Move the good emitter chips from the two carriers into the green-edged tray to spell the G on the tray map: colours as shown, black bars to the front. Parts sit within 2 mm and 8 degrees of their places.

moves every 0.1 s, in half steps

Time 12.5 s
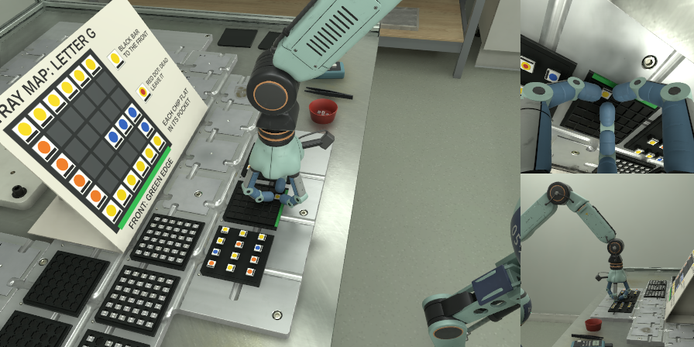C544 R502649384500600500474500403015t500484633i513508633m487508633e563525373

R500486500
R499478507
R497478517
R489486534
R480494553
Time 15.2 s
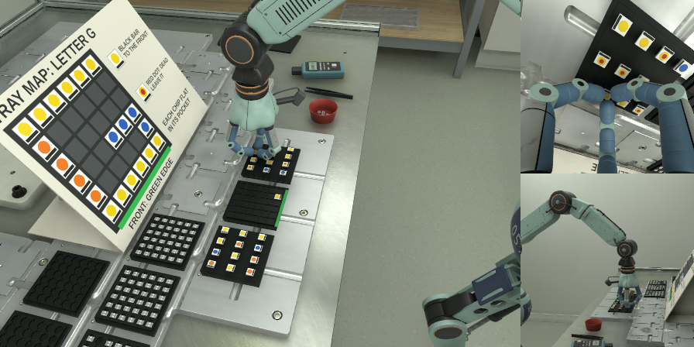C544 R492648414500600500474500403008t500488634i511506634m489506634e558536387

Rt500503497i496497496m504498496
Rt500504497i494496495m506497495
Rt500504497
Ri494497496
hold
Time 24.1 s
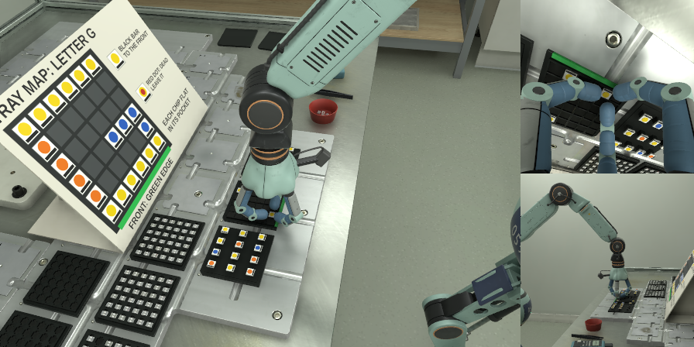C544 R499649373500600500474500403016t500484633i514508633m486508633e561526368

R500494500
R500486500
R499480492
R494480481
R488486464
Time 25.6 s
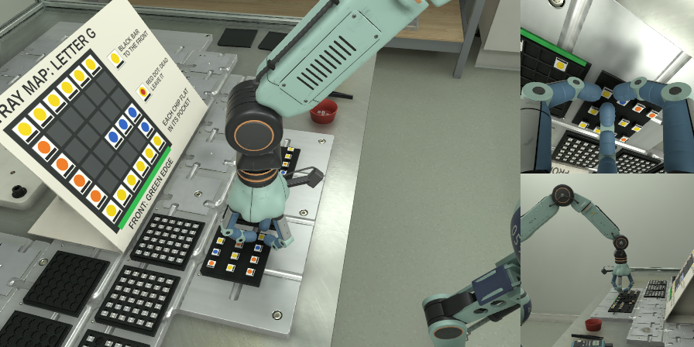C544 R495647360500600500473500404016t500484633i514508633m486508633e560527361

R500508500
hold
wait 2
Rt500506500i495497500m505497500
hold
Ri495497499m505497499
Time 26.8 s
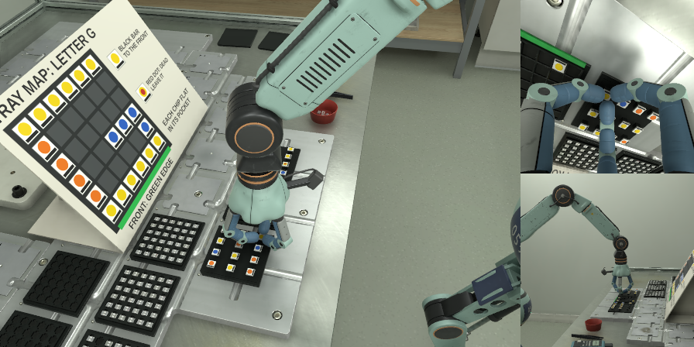C544 R495648360500600500473500404009t500488633i511506633m489506633e560527361

hold
R500494500
R501486502
R506484513
R511486528
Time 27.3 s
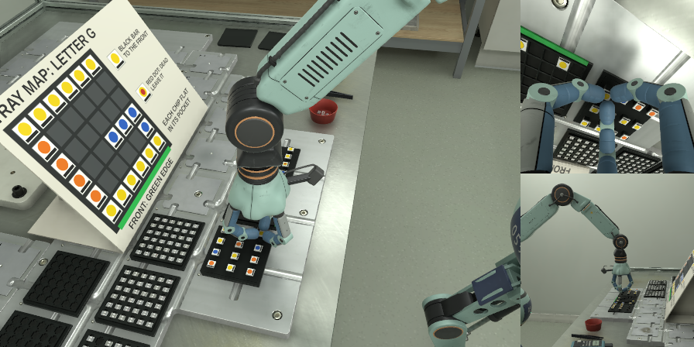C544 R495646361500600500473500404009t500488633i511506633m489506633e561526362

R515492548
R519498566
R521502572
R521504565
R515512548502498499500
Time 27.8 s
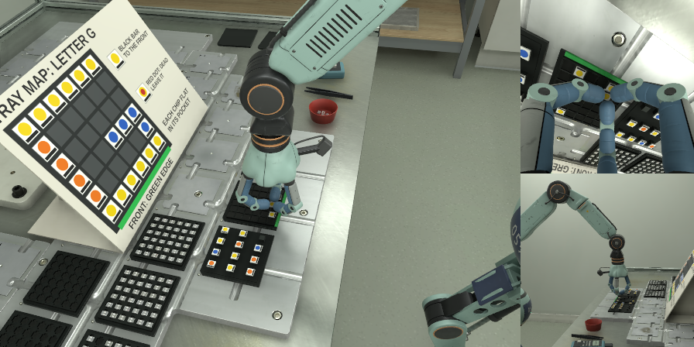C544 R500645377500600499473499404009t500488633i511506633m489506633e564523369

R507518525
R505518511
R502514504
R500510500
hold
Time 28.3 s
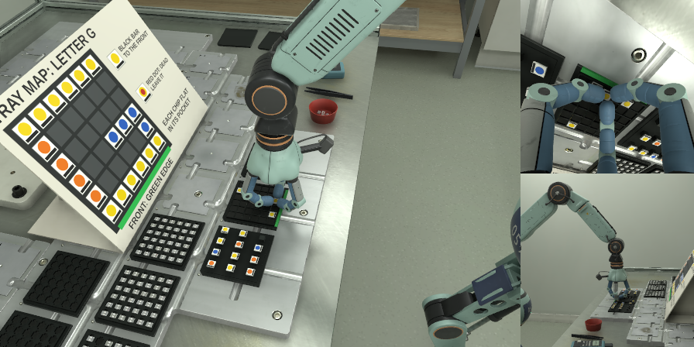C544 R501649381500600500474500403009t500488633i511506633m489506633e562525371

hold
hold
Rt500502499i497498498m503498498
Rt500501500i499500500m501500500
Rt500498500i502501500m498501500
Rt500496500i503502500m497502500
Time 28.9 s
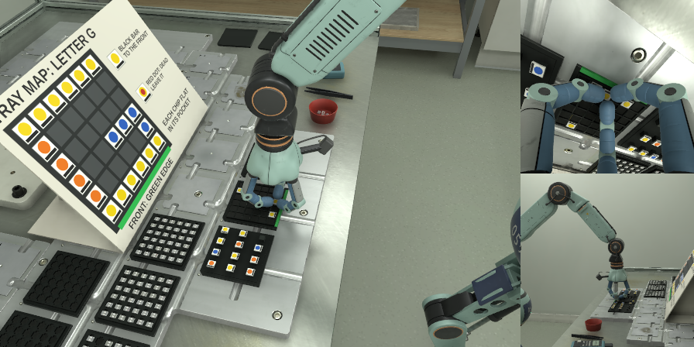C544 R501649380500600500474500403009t500488633i511506634m489507633e562525371

hold
hold
Ri501500499
Rm500500499
R500496500
R500486500
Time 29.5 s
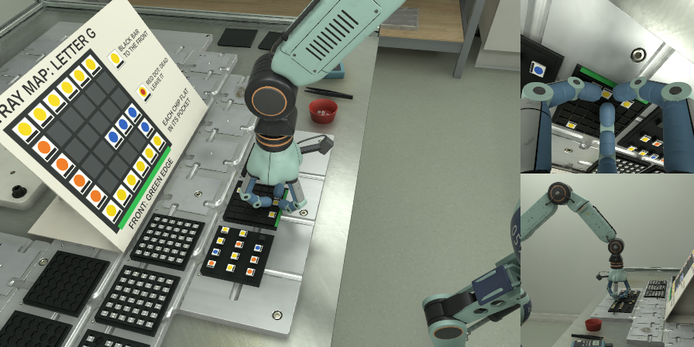C544 R501649380500600500474500403016t500484633i514508633m486508633e563525371

R502480505
R506480517
R509484540
R514492564
R519498581
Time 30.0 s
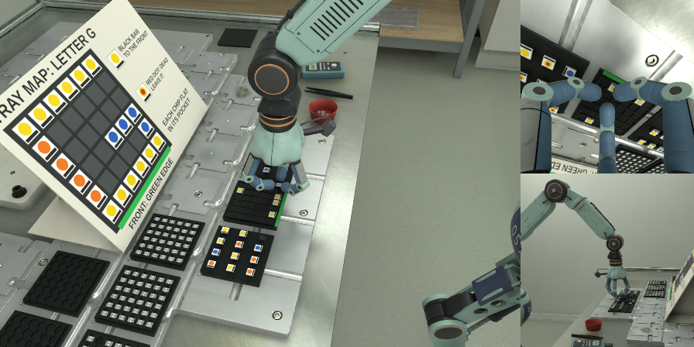C544 R503645389500600500474500403016t500484633i514508633m486508632e565523375

R521502591
R522502593
R522502587
R517504571
R511506548
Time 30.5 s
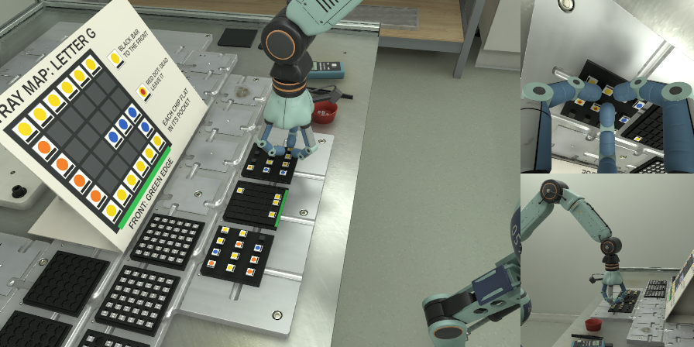C544 R508645412500600500474500403016t500484633i514508633m486508632e567524385

R505506526
R502502510
hold
hold
hold
R500508500
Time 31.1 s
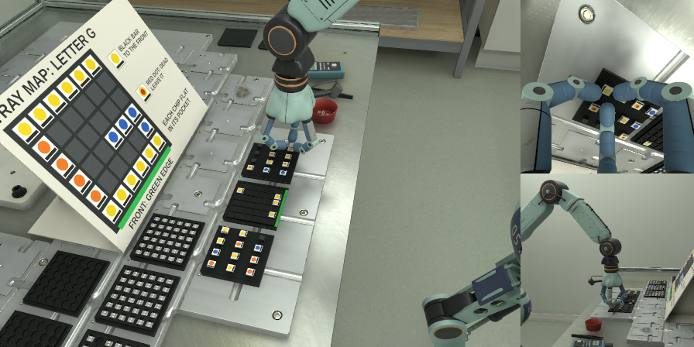C544 R509646415500600500474500403016t500484633i514508633m486508632e567525387

R501514497
R501512497
R500506500
hold
hold
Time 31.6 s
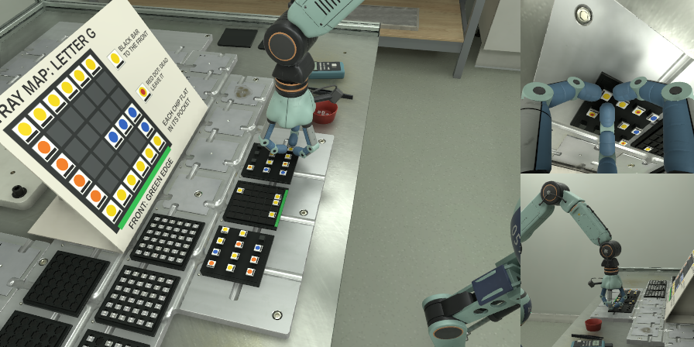C544 R509648415500600500474500403016t500484633i514508633m486508632e566526387

hold
Rt500505499i496498500m504498500
hold
Rt500505500i496498500m504498500
Rt500504500i495498500m504497500
Rt500501499i497499498m502499498
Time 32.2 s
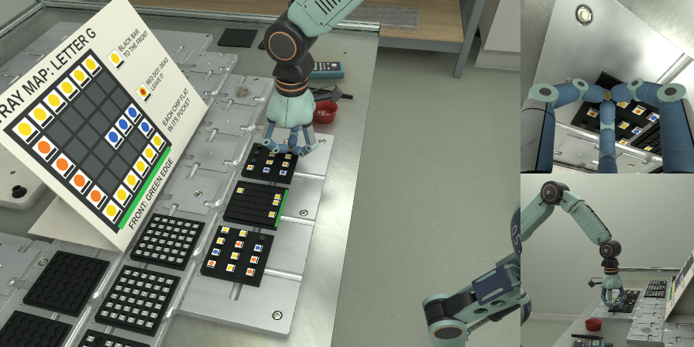C544 R509648415500600500474500403009t500489634i511506634m489507634e566525387

Rt500502497i495497496m505497496
Ri495497495
hold
hold
R500494500
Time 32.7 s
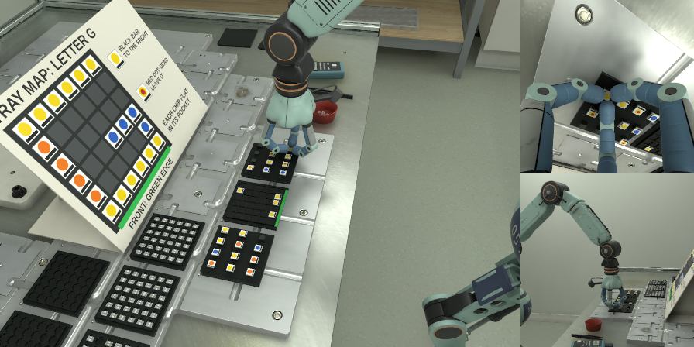C544 R509648415500600500474500403009t500488632i511506633m489506633e566526387

R497486499500502500500i495498497
R493482494500512500500
R485484487500526500500
R473492475500552500500
R459498463500576500500
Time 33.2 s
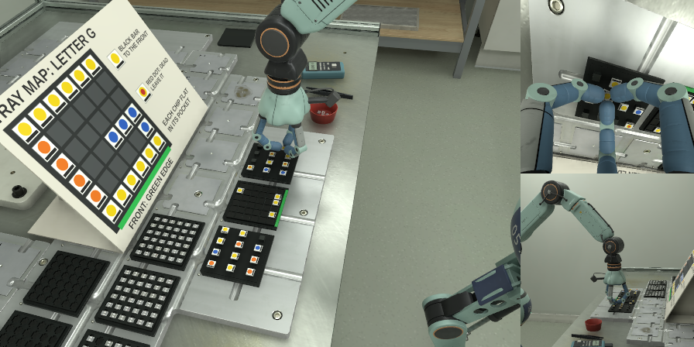C544 R505645411500600501447500415009t500488632i511506633m489506633e566525385

R451500454498592501500
R444500449498602501500
R440502446498608501500
R444502449499604503500
R451502454500592500500
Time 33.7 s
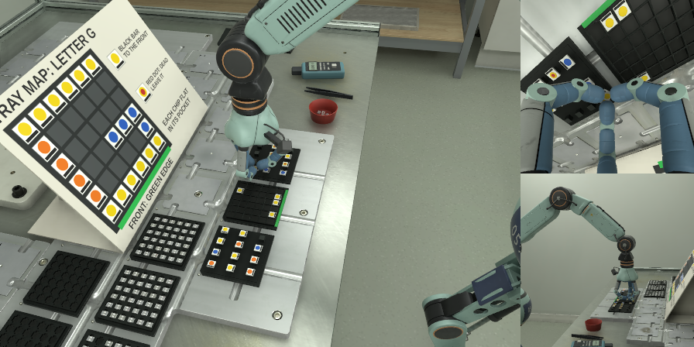C544 R490645397500600500400500494009t500488632i511506633m489506633e559531379

R462504464500574500500
R474512477499550503500
R485520487499528503500
R496518495
R499512498
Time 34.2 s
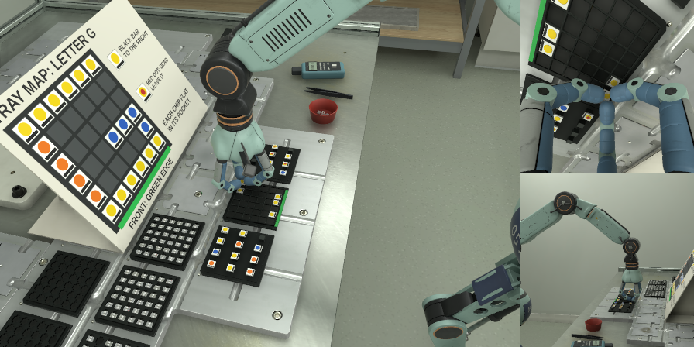C544 R485648393500600500403500526009t500488632i511506633m489506633e555536377

R500508500
R500506500
hold
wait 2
Rt500501499i498499498m503499498
Rt500501500i499500500m501500500
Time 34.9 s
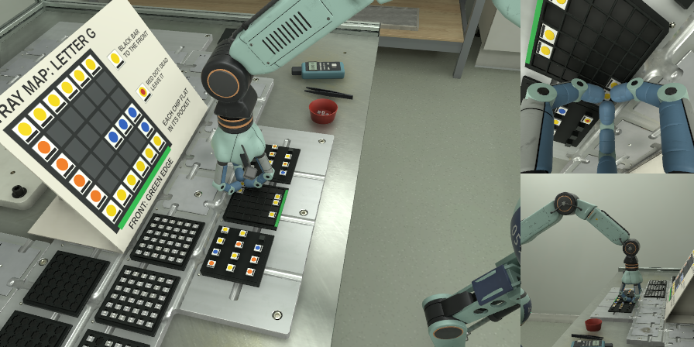C544 R485649392500600500403500526009t500488632i511506633m489506633e555537377

Rt500498500i502501500m498501500
Rt500497500i503502500m497502500
hold
Rt500498500
R500494500
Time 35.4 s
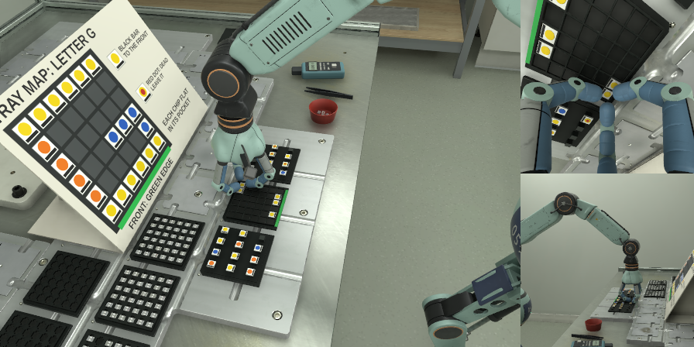C544 R485649392500600500403500526015t500485632i514508633m486508633e555537377

R500486500
R506480504500494500500
R517478512500480500500i499500500
R532484523500460500500
R545496532500444500500
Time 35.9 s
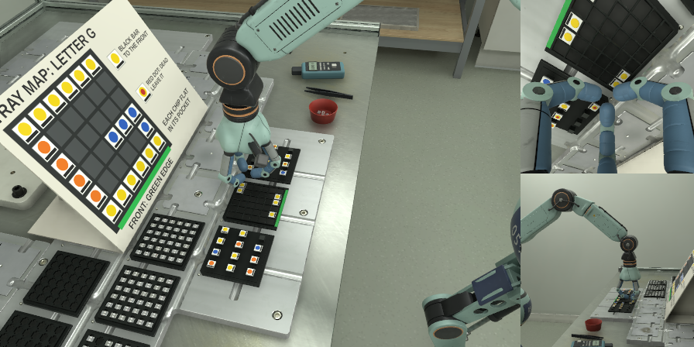C544 R487645394499600500401499515016t500484632i514508633m486508633e558532378

R545502532501442497500
R538506525501452497500
R523506516500470500500
R510502507500488500500
R503500501
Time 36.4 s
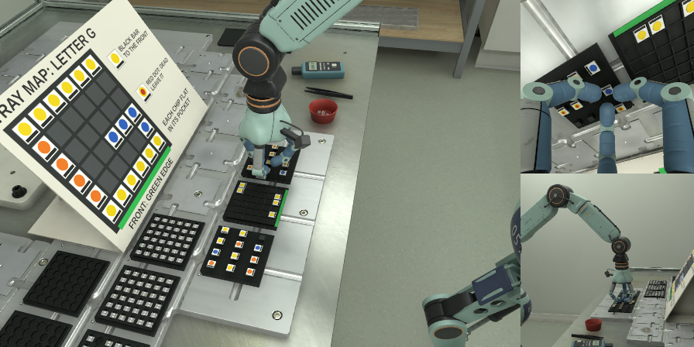C544 R497646401500600500403500474015t500484632i513508633m486508633e562528381

hold
hold
R500506500
R500514500
R500512500
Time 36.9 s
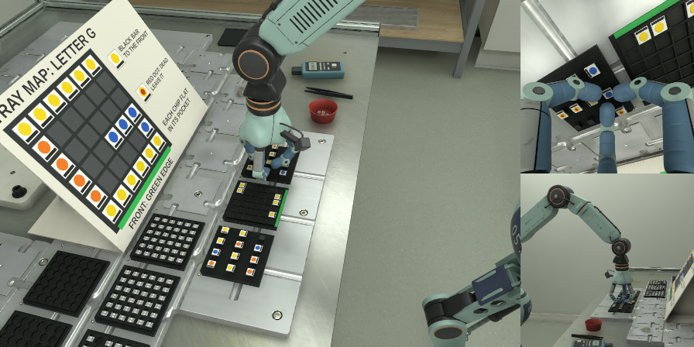C544 R497648401500600500403500475015t500484632i513508633m486508633e561529381

R500506500
R500502500
hold
hold
Rt500505501i495497500m505497500
hold
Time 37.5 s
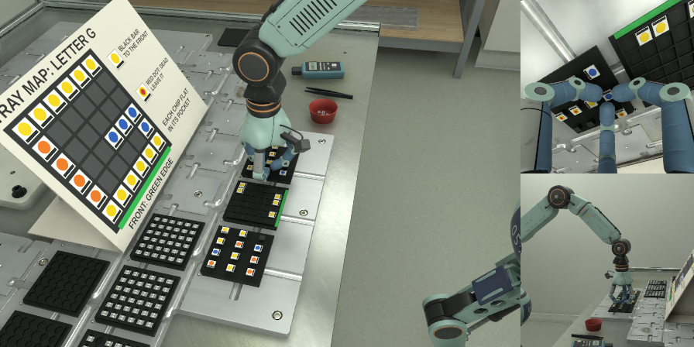C544 R497648401500600500403500475011t500487633i511507633m488507633e561530381

Rt500505500i495497500m505497500
Rt500501499i499499499m501499499
Rt500503497i496498496m504498496
Rt500504496i495497495m506497495
Rt500504497i495497496
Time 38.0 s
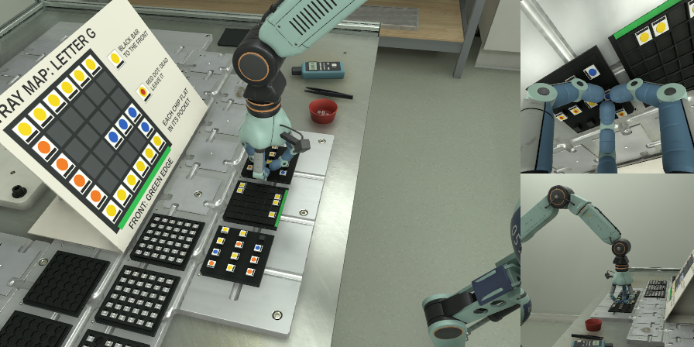C544 R497648401500600500403500475009t500488633i510506633m489507633e561530381

Rm505497496
hold
hold
R500494500
R499486498
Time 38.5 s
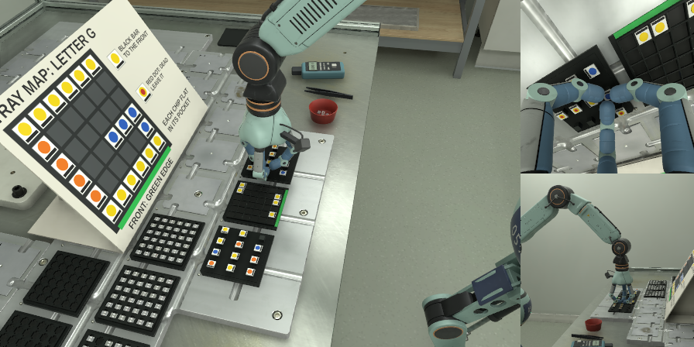C544 R497648401500600500403500475009t500488633i510506633m489507633e561529381

R499484487
R497486475
R496494462
R496502453
R496512462
